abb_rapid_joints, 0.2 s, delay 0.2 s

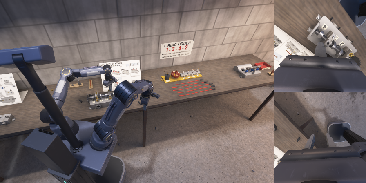R joints 29 11 9 105 -24 59 -100, 382 -388 185, 0 0 -100, -100 -1 0, 40. L joints 3 69 61 71 -70 89 -55, 537 -9 146, 0 0 -100, -91 41 1, 0. Torso joints 576. Base. Camera -348 -550 1037, 70 22 -68, 28 -96 -2
T_ROB_R: MoveAbsJ [29.3,10.6,9.0,105.1,-23.8,59.4,-99.8], vmax, fine, tool0;
T_ROB_R: g_MoveTo 39.6;
T_ROB_L: MoveAbsJ [2.9,68.8,60.9,70.9,-69.7,89.3,-54.8], vmax, fine, tool0;
T_ROB_L: g_MoveTo 0.0;
Set_torso [575.6];
Set_base [0.0,0.0,0.0];

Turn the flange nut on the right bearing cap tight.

T_ROB_R: MoveAbsJ [29.3,10.8,8.9,105.0,-23.8,59.3,-99.7], vmax, fine, tool0;
T_ROB_L: MoveAbsJ [8.3,66.6,62.4,75.8,-69.9,88.8,-55.5], vmax, fine, tool0;
Set_base [-0.1,0.1,0.0];
